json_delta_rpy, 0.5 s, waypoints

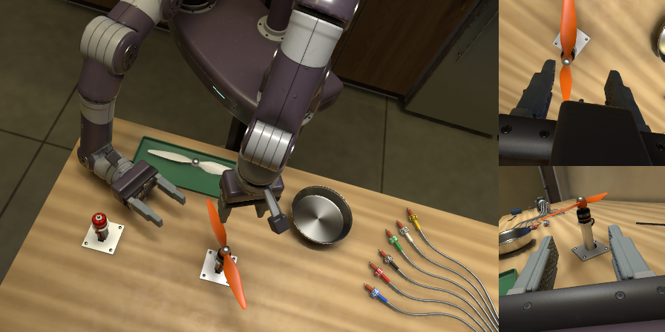R 369 219 934, -26 96 13, 97 26 -1, 60. L 295 343 1066, 0 0 -100, -92 39 0, 60. Base. Camera 601 551 1795, -44 -32 -84, -79 59 18

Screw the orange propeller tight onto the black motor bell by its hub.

{"done": true}
